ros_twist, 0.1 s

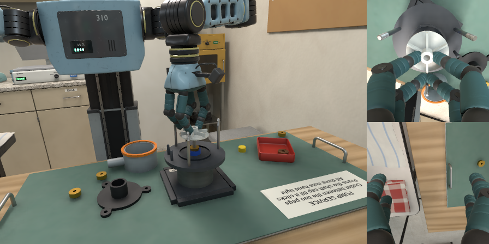R 471 -234 243, 0 0 -100, 0 100 0, 112, tips 19 -66 131, 19 66 131, -19 66 131, -19 -66 131. L 486 230 146, 1 0 -100, 60 -80 0, 11, tips 19 12 131, 19 -15 132, -19 -7 130, -19 3 130. Base. Camera 966 146 322, -93 15 -33, 17 98 -4

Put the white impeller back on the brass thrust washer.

right_twist: {linear: {x: 0.000, y: 0.000, z: 0.000}, angular: {x: 0.00, y: 0.00, z: 0.00}}
right_gripper: {position: 0.112}
right_thumb: {thumb_x: 0.000, thumb_y: 0.000, thumb_z: 0.000}
right_index: {index_x: 0.000, index_y: 0.000, index_z: 0.000}
right_middle: {middle_x: 0.000, middle_y: 0.000, middle_z: 0.000}
right_ring: {ring_x: 0.000, ring_y: 0.000, ring_z: 0.000}
left_twist: {linear: {x: 0.000, y: -0.004, z: -0.020}, angular: {x: 0.00, y: 0.00, z: 0.00}}
left_gripper: {position: 0.000}
left_thumb: {thumb_x: 0.000, thumb_y: 0.000, thumb_z: 0.000}
left_index: {index_x: 0.000, index_y: 0.000, index_z: 0.000}
left_middle: {middle_x: 0.000, middle_y: 0.000, middle_z: 0.000}
left_ring: {ring_x: 0.000, ring_y: 0.000, ring_z: 0.000}
cmd_vel: {linear: {x: 0.000, y: 0.000}, angular: {z: 0.00}}
